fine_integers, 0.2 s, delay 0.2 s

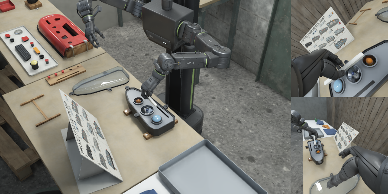R 502 -78 280, -28 47 -84, 87 50 0, 79, tips 13 -6 104, 20 85 106, 6 86 105, -9 34 55, -18 33 50. L 552 323 161, 0 0 -100, -97 26 0, 8, tips 13 -29 105, 20 -49 106, 5 -49 105, -9 -36 47, -18 -35 43. Base. Camera 1465 1228 1311, -52 -53 -67, -69 72 -3
50205,-7765,27979,-13073,-22631,-3840,7908,1263,-645,10444,1992,8496,10563,552,8550,10502,-860,3397,5545,-1819,3292,4994,55220,32323,16144,19138,-24876,-51,770,1307,-2865,10452,1988,-4868,10594,524,-4921,10514,-865,-3588,4707,-1834,-3525,4277,0,0,0

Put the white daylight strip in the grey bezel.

50379,-7925,27865,-13068,-22599,-3844,7937,1268,-684,10491,1991,8529,10608,548,8582,10547,-865,3402,5548,-1798,3295,5000,55370,32161,16097,19131,-24878,-70,0,1475,-3970,10126,1838,-4185,10317,498,-4462,10326,-892,-3525,4667,-1802,-3528,4281,-1475,184,924
